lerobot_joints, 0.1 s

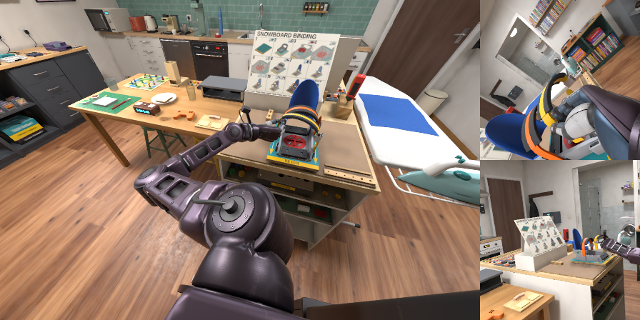R joints 63 16 99 113 68 25 -36, 26 -622 177, -36 -93 -5, -91 36 -19, 0, tips 11 32 104, 20 43 105, 7 44 105, -9 36 47, -18 35 43. Torso joints 650. Base. Head -78 46. Camera 67 -82 512, 14 -68 -72, -98 -20 0
{"j1.pos": 63.2, "j2.pos": 16.1, "j3.pos": 99.3, "j4.pos": 113.2, "j5.pos": 67.8, "j6.pos": 25.2, "j7.pos": -36.3, "grip.pos": 0, "thumb_x.pos": 11.1, "thumb_y.pos": 32.2, "thumb_z.pos": 104.5, "index_x.pos": 20.0, "index_y.pos": 43.5, "index_z.pos": 104.8, "middle_x.pos": 6.8, "middle_y.pos": 43.8, "middle_z.pos": 104.9, "ring_x.pos": -8.9, "ring_y.pos": 36.1, "ring_z.pos": 47.0, "little_x.pos": -18.4, "little_y.pos": 34.7, "little_z.pos": 42.5, "t1.pos": 650.1, "forward.pos": 0.0, "left.pos": 0.0, "turn_left.pos": 0.0, "pan.pos": -78.2, "tilt.pos": 46.1}

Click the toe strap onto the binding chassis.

{"j1.pos": 60.5, "j2.pos": 16.5, "j3.pos": 100.5, "j4.pos": 112.3, "j5.pos": 68.3, "j6.pos": 25.8, "j7.pos": -32.7, "grip.pos": 0, "thumb_x.pos": 9.4, "thumb_y.pos": 55.8, "thumb_z.pos": 93.5, "index_x.pos": 17.9, "index_y.pos": 35.8, "index_z.pos": 102.0, "middle_x.pos": 4.0, "middle_y.pos": 31.2, "middle_z.pos": 97.4, "ring_x.pos": -9.1, "ring_y.pos": 36.4, "ring_z.pos": 46.9, "little_x.pos": -18.1, "little_y.pos": 34.7, "little_z.pos": 42.5, "t1.pos": 650.1, "forward.pos": -0.1, "left.pos": 0.0, "turn_left.pos": 0.0, "pan.pos": -78.2, "tilt.pos": 46.1}
